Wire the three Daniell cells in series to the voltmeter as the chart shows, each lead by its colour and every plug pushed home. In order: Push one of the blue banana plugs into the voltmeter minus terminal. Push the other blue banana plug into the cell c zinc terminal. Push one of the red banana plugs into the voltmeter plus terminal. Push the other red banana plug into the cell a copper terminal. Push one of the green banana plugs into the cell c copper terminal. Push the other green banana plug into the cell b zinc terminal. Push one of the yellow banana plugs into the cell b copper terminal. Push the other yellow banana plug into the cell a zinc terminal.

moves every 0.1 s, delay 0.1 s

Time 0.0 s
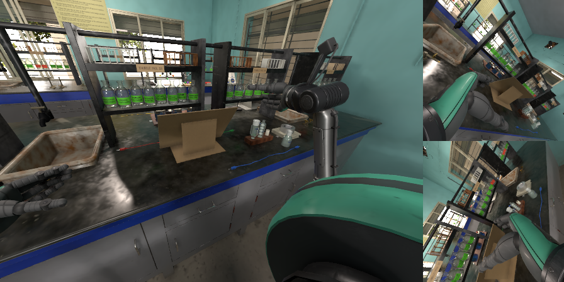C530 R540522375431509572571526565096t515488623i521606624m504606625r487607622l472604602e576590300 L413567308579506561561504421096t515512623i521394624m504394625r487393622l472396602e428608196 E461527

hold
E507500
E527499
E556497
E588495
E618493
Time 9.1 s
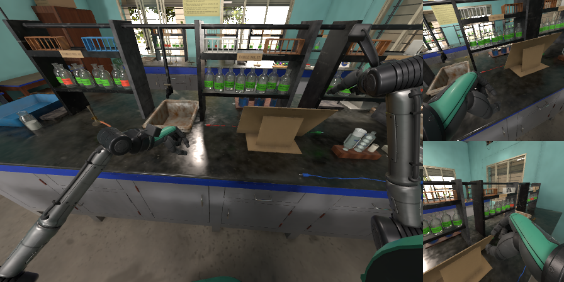C539 R593538360498570572584462540014t515526624i515567626m506543574r490540566l479539560e596583271 L474585345551585511482523404010t515471624i515435625m506456574r490460565l479461559e401589254 E492538

R488510515490496484500 L508513497505503520500
R488511515490496484500 L508513497504503520500i500499500
R488511515490496484500 L508513498504502519500
R487511515490497484500 L508514498504502519500
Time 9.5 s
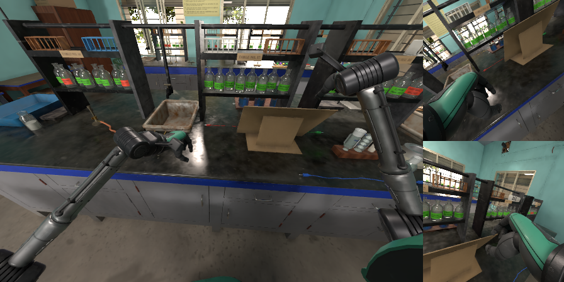C539 R588542366511578561571451550015t515525624i515568626m506543575r490540566l478539560e599577274 L476591344527595515472523407015t515475624i515432626m506456575r490460566l479461560e403588258 E492538

R487511515490497484500 L508514497504503519500
R488511514490497484500 L507513497504503519500
R489510514491496485500 L508514497504503519500
R490509511493497488500e499492508 L508514497504502519500
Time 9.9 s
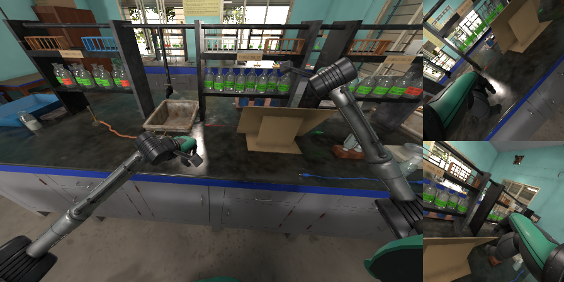C539 R584547372527582550556444561015t515525624i515568626m506543575r490540566l478539560e599573279 L479597343502598521463520409016t515475624i515432626m506456575r490460566l479461560e406587263 E492538

R493506508495498492500 L508515497504502519500
R495504505496498494500 L508515497504503519500
R496503504497499496500 L508515497504503520500
L507515497504503520500
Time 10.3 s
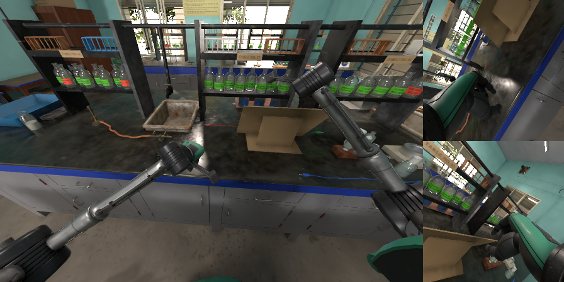C539 R581550375537582544546443568015t515525624i515568626m506543575r490540566l478539560e598570282 L481603342477594527455514412016t515475624i515432626m506456575r490460566l479461560e410586267 E492538

R499501501500500499500 L508515497504502519500
L507515497504502518500
L507514497504503517500
L505512498504503515500
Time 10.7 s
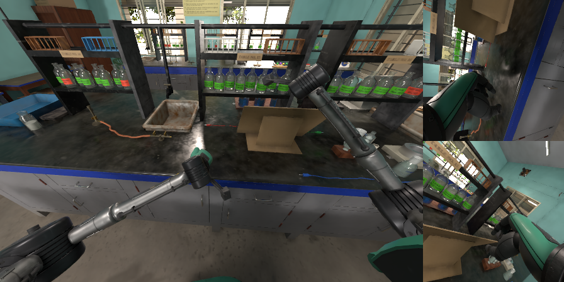C539 R580551376539582543545443569015t515525624i515568626m506543575r490540566l478539560e598570282 L483609341454583533450506414016t515475624i515432626m506456575r490460566l479461560e416586271 E492538

L504509499503501511500
R500499500 L503506499501501507500
L502504499501501505500
hold
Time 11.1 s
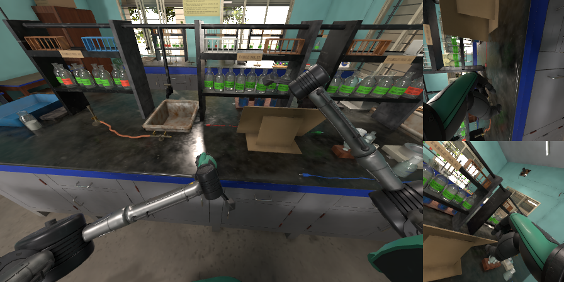C539 R580551376539582543545443569015t515525624i515568626m506543575r490540566l478539560e598570282 L485612341442572537447501415016t515475624i515432626m506456575r490460566l479461560e420586273 E492538

L500501499500500501500
hold
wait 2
B500499500
B499497501
